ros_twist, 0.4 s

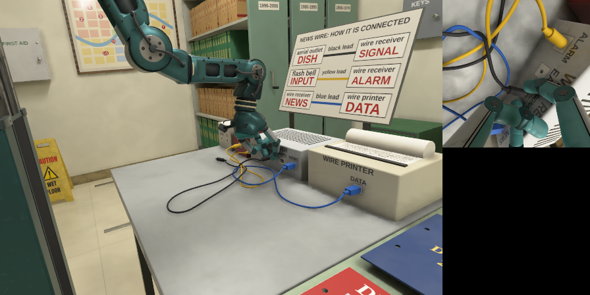R 490 -15 46, 43 -1 -90, 90 -2 43, 31, tips 0 29 106, 18 10 153, -19 11 151. Base. Camera 40 -635 298, 43 86 -27, 88 -47 -8

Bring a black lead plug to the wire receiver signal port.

twist: {linear: {x: -0.023, y: 0.001, z: -0.005}, angular: {x: 0.00, y: -0.07, z: 0.03}}
gripper: {position: 0.032}
thumb: {thumb_x: 0.000, thumb_y: 0.000, thumb_z: 0.000}
index: {index_x: 0.005, index_y: 0.002, index_z: -0.007}
middle: {middle_x: 0.000, middle_y: 0.000, middle_z: 0.000}
cmd_vel: {linear: {x: 0.000, y: 0.000}, angular: {z: 0.000}}
